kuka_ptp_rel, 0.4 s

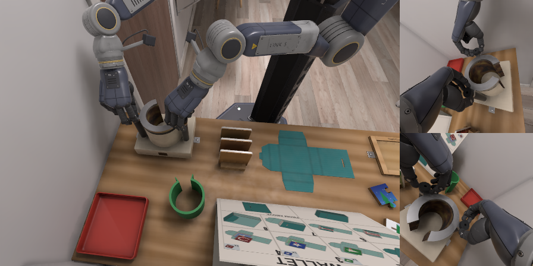R joints 18 43 -37 50 52 -61 -50, 615 -123 169, 0 0 -100, 61 79 0, 20, tips 16 30 124, 24 65 125, 6 65 125, -10 43 56, -22 42 51. L joints -29 20 1 78 -10 -63 17, 520 -13 169, 0 0 -100, -97 23 0, 23, tips 15 -28 124, 21 -65 125, 4 -66 125, -12 -61 122, -28 -64 110. Torso joints 743. Base. Camera 704 263 640, -33 -37 -86, -72 69 -2

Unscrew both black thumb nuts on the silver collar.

R: PTP_REL {A1 0.53, A2 -3.24, A3 -0.48, A4 5.45, A5 -7.98, A6 2.90, A7 13.21}
R: GRIP(18.3)
R: SET_thumb({thumb_x 0.8, thumb_y -10.9, thumb_z 2.9})
R: SET_index({index_x 0.9, index_y 6.3, index_z 2.0})
R: SET_middle({middle_x 0.0, middle_y 5.7, middle_z 2.1})
R: SET_little({little_x 0.0, little_y -0.1, little_z 0.0})
L: PTP_REL {A1 3.29, A2 -0.26, A3 -0.44, A4 0.36, A5 8.63, A6 1.19, A7 -14.03}
L: GRIP(23.0)
L: SET_thumb({thumb_x -1.0, thumb_y 3.7, thumb_z 1.2})
L: SET_index({index_x 0.4, index_y -2.4, index_z 0.3})
